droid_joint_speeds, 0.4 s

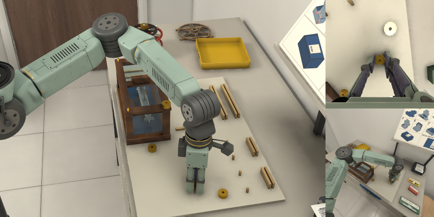R joints -32 105 92 102 76 85 -51, 698 -172 29, 0 0 -100, -32 -95 0, 24. Torso joints 566. Base. Camera 458 -913 891, 16 76 -62, 98 -20 0

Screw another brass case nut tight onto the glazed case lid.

[-0.22, 0.21, -0.19, 0.14, -0.23, 0.08, -0.54, 1.00, 0.000, 0.000, 0.000, 0.000]
